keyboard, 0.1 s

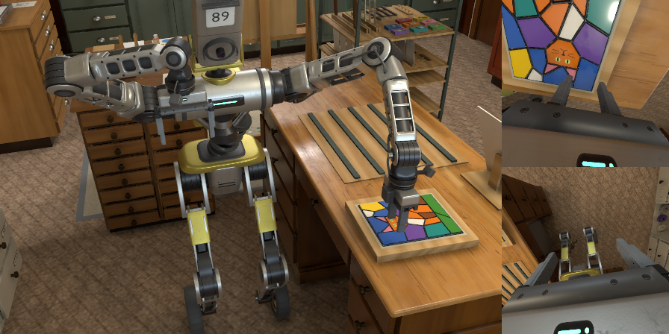R -185 579 1064, 0 100 0, -98 0 -22, 110. L 347 846 1026, 0 100 0, 18 0 -98, 47. Base. Camera 931, -3 54 84, 100 5 0

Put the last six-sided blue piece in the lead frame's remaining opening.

L> d12 r17 w10 z40
